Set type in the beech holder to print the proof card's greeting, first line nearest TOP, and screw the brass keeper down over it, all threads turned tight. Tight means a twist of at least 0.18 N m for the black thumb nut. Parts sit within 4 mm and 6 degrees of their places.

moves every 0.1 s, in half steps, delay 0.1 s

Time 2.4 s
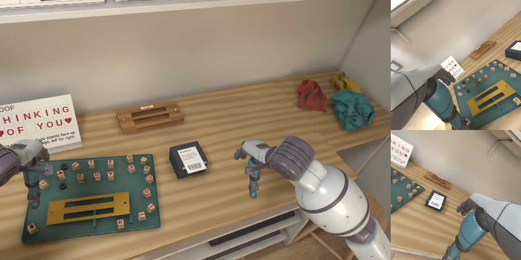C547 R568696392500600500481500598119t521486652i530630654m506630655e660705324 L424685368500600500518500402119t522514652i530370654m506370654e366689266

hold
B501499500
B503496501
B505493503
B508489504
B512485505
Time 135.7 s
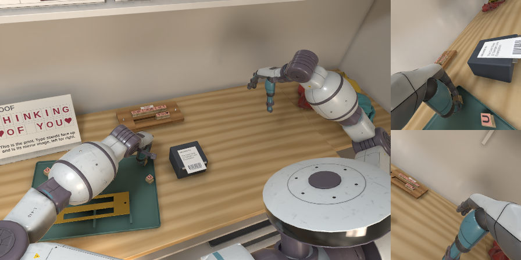C547 R594696487500600500461500592119t521486652i530630654m506630655e698705440 L484750440500600500474500403004t521460652i524426654m508445587e422680315

L502482499m500500496
L504460503500498500500
L503442510500496500500m500500496e502474504
L503438530503490501500e506468521
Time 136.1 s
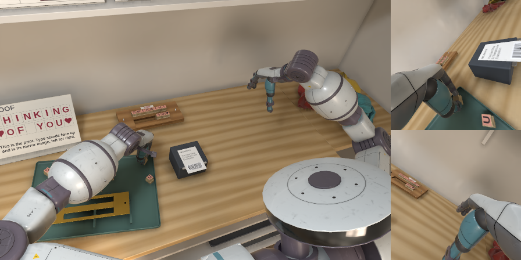C547 R594696487500600500461500592119t521486652i530630654m506630655e698705440 L485746440500600500475500403004t521460652i524426654m509445582e422678315

L504450549503484501500
L508470579505474502500t502486496m500499499
L510488602508464503500
L511500617510458502500e533490607
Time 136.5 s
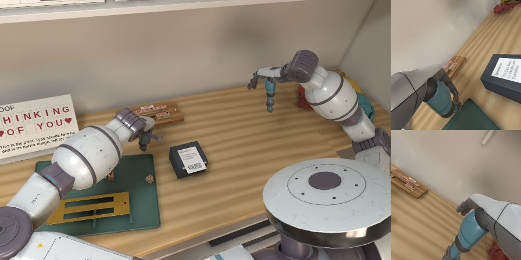C547 R594696487500600500461500592119t521486652i530630654m506630655e698705440 L485735450500600502486502401004t521460652i524426654m509445579e424673323

L512502623511456504500e543488615
L511500626513456503500e548496615
L513500625513456503500e554502614
L510506615513458503500e558508608
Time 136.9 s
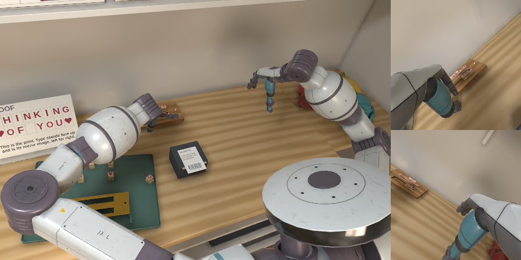C547 R594695487500600500461500592119t521486652i530630654m506630655e698705440 L487735475498600507516508402004t521460652i524426654m509444579e432671346

L510502606513464503500e559502596
L508508579510472502500
L505514551507480501500
L502518526505490502500
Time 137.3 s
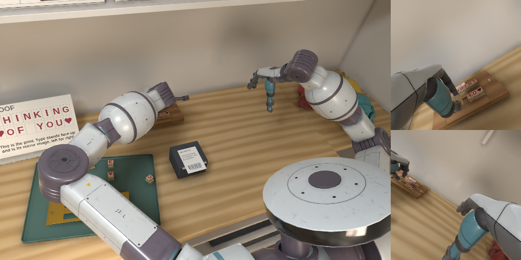C547 R594696487500600500461500592119t521486652i530630654m506630655e698705440 L489736497495599512541513410004t521460652i524426654m509444579e443672366

L499520512
L499512503503500501500
hold
hold
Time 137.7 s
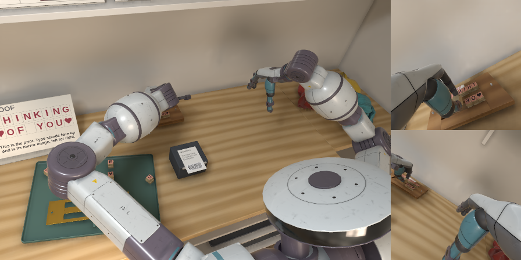C547 R594696487500600500461500592119t521486652i530630654m506630655e698705440 L489739500494599514545515412004t521460652i524426654m509444579e446675369

hold
hold
L500510500501498502500
L502518499
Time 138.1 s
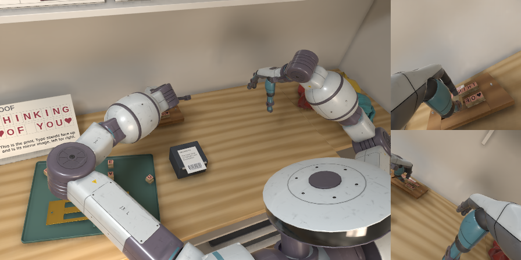C547 R594696487500600500461500592119t521486652i530630654m506630655e698705440 L489739500494599515545516412004t521460652i524426654m509444579e445675369

L503522501
L501520502
L500518500e501504502
L502514499
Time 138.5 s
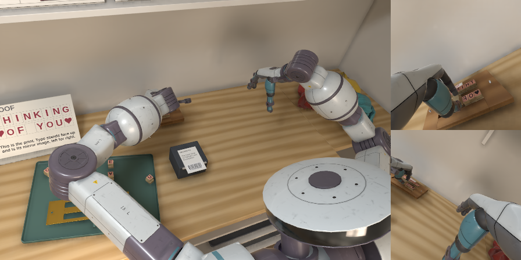C547 R594696487500600500461500592119t521486652i530630654m506630655e698705440 L490744500493599515546516413004t521460652i524426654m509444579e446677370

L501506497
L502502495
L502500495
L502502495
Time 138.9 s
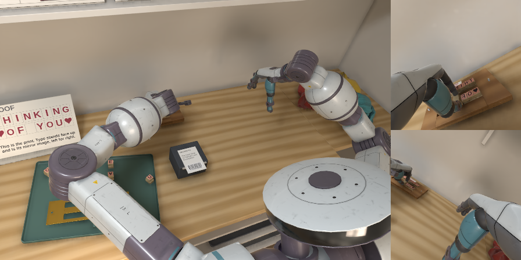C547 R594696487500600500461500592119t521486652i530630654m506630655e698705440 L490745500493599515546517413004t521460652i524426654m509444579e446677370

L501506497
L500508500499500498500
L498510505491500495500
L498510510483500493500
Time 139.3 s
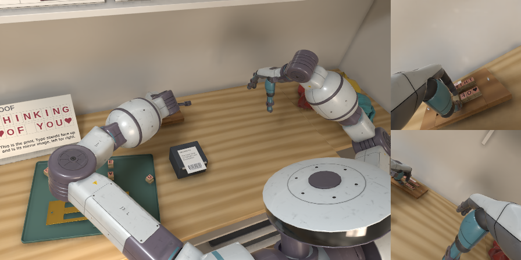C547 R594696487500600500461500592119t521486652i530630654m506630655e698705440 L490746500494599515546516413004t522459652i524426654m509444579e445678369

L501506511483502493500
L504504507488500495500
L504500503495500498500
hold
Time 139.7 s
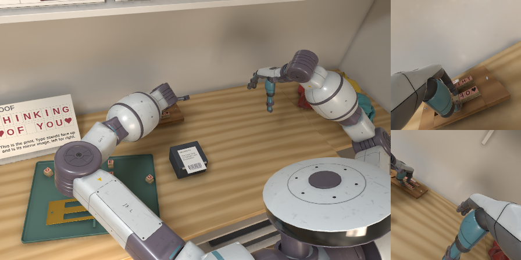C547 R594696487500600500461500592119t521486652i530630654m506630655e698705440 L490747501498600504546505411004t522460652i524426654m509444579e448678373

hold
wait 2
Lt501493498i501507498
Lt501500500i500501500
L502500499t500501500i500499500
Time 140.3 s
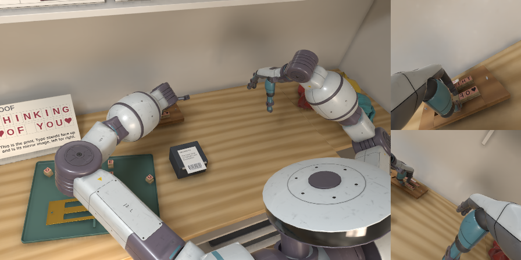C547 R594696487500600500461500592119t521486652i530630654m506630655e698705440 L490747501498600504546505411005t522460652i524425654m509444579e448678373

hold
Lt500501500i500500499e499494498
L500496500t500501500i500499500
L500488500t500502500i500499500
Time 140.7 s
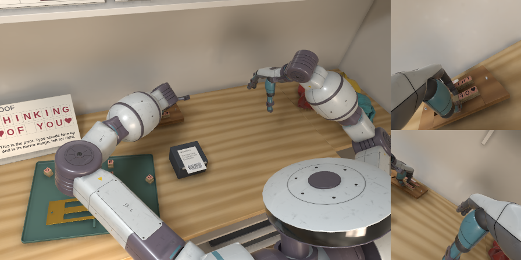C547 R594696487500600500461500592119t521486652i530630654m506630655e698705440 L491747501498600504546505411007t521461652i524423654m509444579e448677373

L499478498
L496462493m500500502
L488446486i499498500m500502505e493468486
L475448468t500501500m500501504
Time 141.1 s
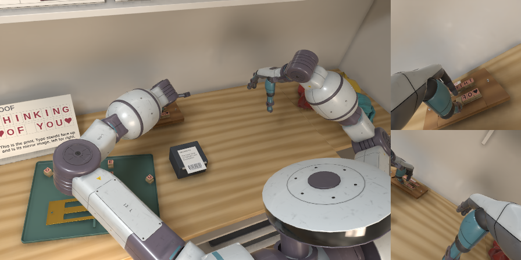C547 R594696487500600500461500592119t521486652i530630654m506630655e698705440 L490741500498600504546505411009t521463652i524422654m509444580e448675372

L460464446497500499500t500503501i499496501m500501508
L439488423t500504501i499496501m500499506
L426496414m500500504e441498409
L419502404497500499500m500500503e440502396
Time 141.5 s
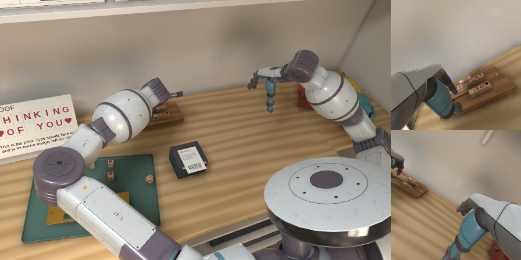C547 R594696487499600500461500592119t521486652i530630654m506630655e699704440 L481735488498600504546504411014t521466653i523418655m509445588e441671362

L421500399496502497500i500499499m500500503e442506388
L420500397e449508387
L418500398496500497500m500500503e456506384
L418502398e462510383
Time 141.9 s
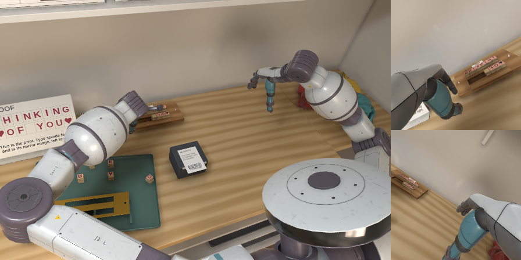C547 R594696487499600500461500592119t521486652i530630654m506630655e698705440 L464735467499600503545503411015t521467653i523417655m509445591e429672339

L419498399e469510384
L420504397496500500500e474512384
L420502401
L427504411496500497500
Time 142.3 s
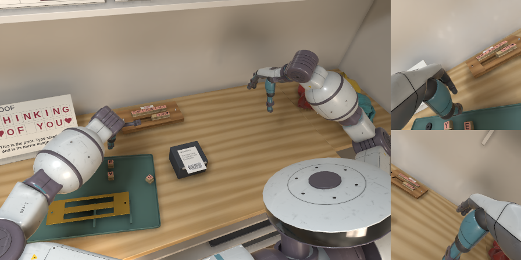C547 R594696487499600500461500592119t521486652i530630654m506630655e698705440 L448735446499600501545502411016t521467653i523416654m509446593e422675314

L440508425
L458522447
L475534468
L488534486
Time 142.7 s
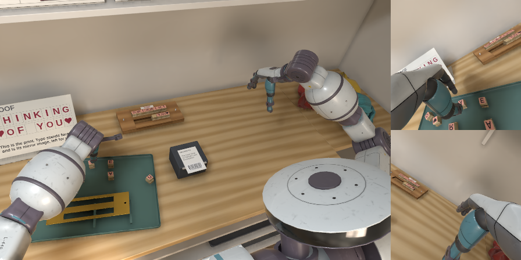C547 R594696487499600500461500592119t521486652i530630654m506630655e698705440 L437738431500600501545501411016t521467653i523416654m509446593e421679296

L496524496
L498512501
hold
L500500500
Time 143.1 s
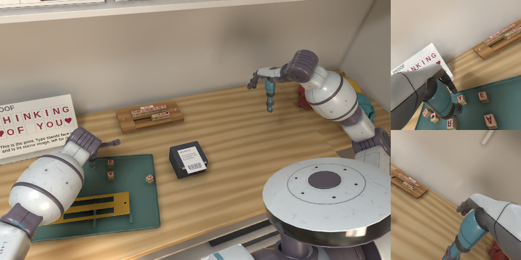C547 R594696487500600500461500592119t521486652i530630654m506630655e698705440 L436742430500600500546500411016t521467653i523416654m509446593e421681294

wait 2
L499506507e500492509
L499512512498502501500
L499516512
L500518509
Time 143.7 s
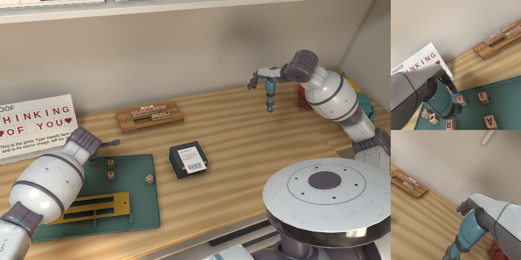C547 R594696487500600500461500592119t521486652i530630654m506630655e698705440 L435743432500600500545500411016t521467653i523416654m509446593e421680295

L498518505
L498516501
L499514498
L502512499t500497500
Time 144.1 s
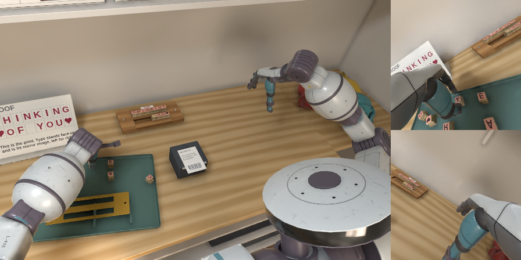C547 R594696487500600500461500592119t521486652i530630654m506630655e698705440 L435747433500600499545499411016t521467653i523416654m509446593e421681297

L500508500t500494500i500504501
L500504500i501507501
Lt500495500i501510500
L500500500t500495500i501506500
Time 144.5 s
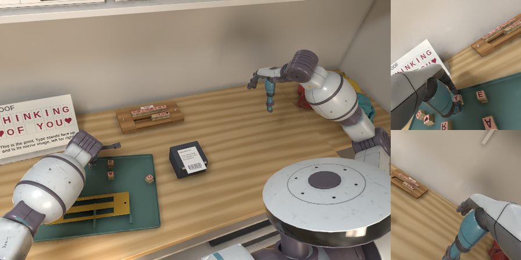C547 R594696487500600500461500592119t521486652i530630654m506630655e698705440 L435749433500600499545499411009t521462653i523419655m509446593e421681297

Lt500499499i500503499
Lt501493498i501508498m500500498
Lt501488496i502514495m500501496
Lt502484495i503516494
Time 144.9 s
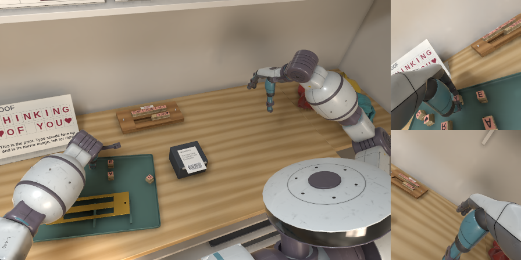C547 R594696487500600500461500592119t521486652i530630654m506630655e698705440 L435749433500600499545499411005t521460653i524424655m509446592e421681297

Lm500500496
Lt502484495i503515495m500500496
Lm500500496
L500492500i502516495m500500496
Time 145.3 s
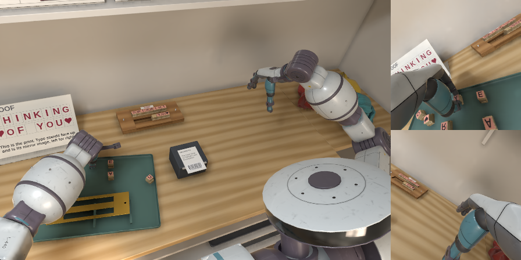C547 R594696487500600500461500592119t521486652i530630654m506630655e698705440 L435749433500600499545499411003t522459653i524426654m509446587e421681297

L502480499
L504456504m500500496
L510438511
L523440529503500501500m500499497e502476530
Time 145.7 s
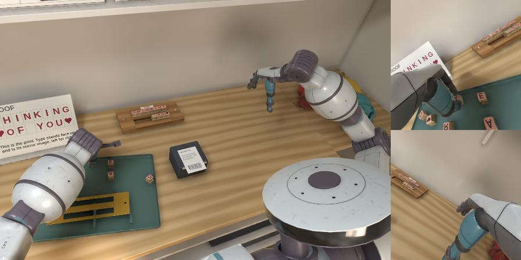C547 R594696487500600500461500592119t521486652i530630654m506630655e698705440 L436745433500600500545500411003t522459653i524425655m509446583e421681296

L537456548e503472552
L557478574504500503500
L571492594506500504500m500499498
L583500604508500503500e517490612
